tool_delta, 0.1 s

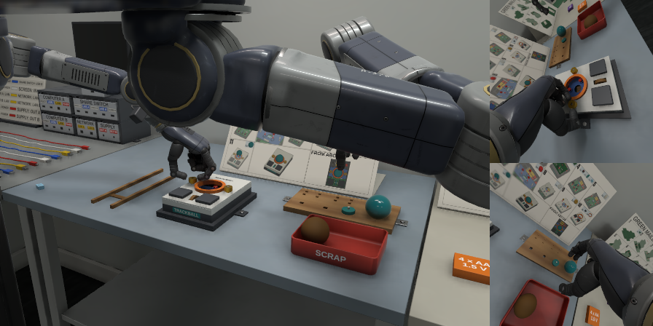R 194 229 723, 0 100 0, 47 0 88, 63, tips 15 8 124, 24 85 125, 7 86 126, -10 40 66, -21 40 59. L -119 331 856, -1 100 0, -100 -1 8, 12, tips 17 -28 106, 17 -65 108, 7 -44 73, -10 -40 65, -22 -39 57. Base. Camera 382, 0 32 95, 100 0 0

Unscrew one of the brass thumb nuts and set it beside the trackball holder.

R500500500t500500500i500500500m500501500r500500500l500500499 L500498500501500532500t500500500i500500499m500500500r500500501l500500502 B500500500
